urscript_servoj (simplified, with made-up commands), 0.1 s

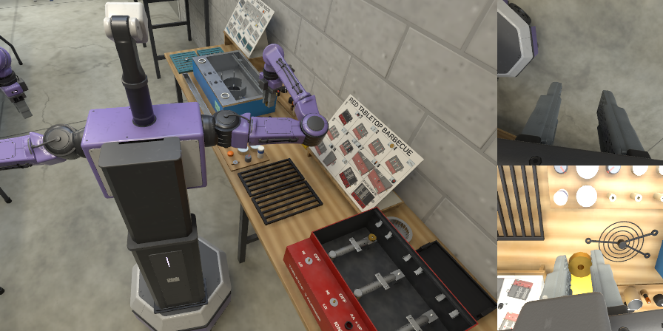R joints 96 105 105 122 -27 -139 -43, 329 -465 284, 0 0 -100, 91 40 0, 24. L joints 128 100 82 118 -7 -164 40, 338 460 316, 1 0 -100, 82 57 0, 40. Torso joints 694. Base. Camera -728 -132 1052, 67 -17 -73, -19 -98 5
right: servoj([1.6837, 1.8371, 1.8243, 2.1266, -0.4763, -2.4258, -0.7463])
right: rq_move(189)
left: servoj([2.2290, 1.7499, 1.4248, 2.0633, -0.1285, -2.8566, 0.6937])
left: rq_move(146)
set_torso([0.694])
set_base([0.000, 0.000, 0.0000])

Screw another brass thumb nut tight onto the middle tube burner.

right: servoj([1.6871, 1.8539, 1.8282, 2.1365, -0.4698, -2.4280, -0.7506])
right: rq_move(198)
left: servoj([2.2094, 1.7607, 1.4558, 2.0775, -0.0994, -2.8796, 0.7193])
set_base([-0.011, 0.000, -0.0294])
